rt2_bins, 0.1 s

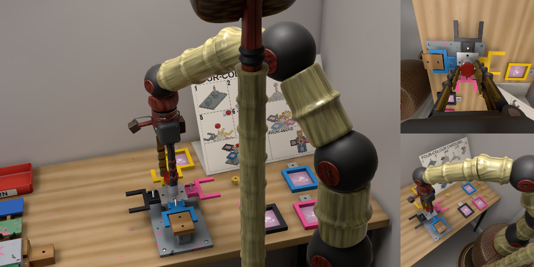R 450 326 135, 0 0 -100, 98 19 0, 39. Camera -799 341 1059, 84 -7 -54, -11 -99 -5

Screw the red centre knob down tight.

0 128 128 128 129 128 90 158
